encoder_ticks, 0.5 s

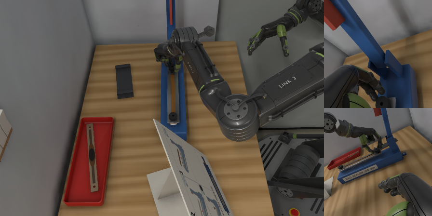R joints 1 15 -33 135 43 -68 54, 276 78 132, -34 81 -47, 94 34 -10, 96, tips 15 -12 123, 21 106 124, 4 106 125, -13 107 122, -28 104 102. L joints 50 61 -53 101 65 -58 13, 525 296 95, 0 -1 -100, -93 37 -1, 28, tips 19 -25 124, 24 -70 126, 6 -67 125, -10 -40 61, -22 -40 55. Torso joints 432. Base. Camera 25 915 839, 42 -47 -78, -78 -63 -5
2065,2219,1671,3588,2538,1274,2659,96,15,-12,123,21,106,124,4,106,125,-13,107,122,-28,104,102,2618,2746,1450,3197,2785,1390,2200,28,19,-25,124,24,-70,126,6,-67,125,-10,-40,61,-22,-40,55,432,0,0,2048

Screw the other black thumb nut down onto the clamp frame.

2066,2218,1670,3587,2538,1274,2659,96,15,-12,123,21,106,124,4,106,125,-13,107,122,-28,104,102,2646,2750,1464,3207,2807,1352,2199,51,15,-14,124,23,-80,125,6,-80,125,-10,-40,65,-22,-40,58,432,0,0,2048
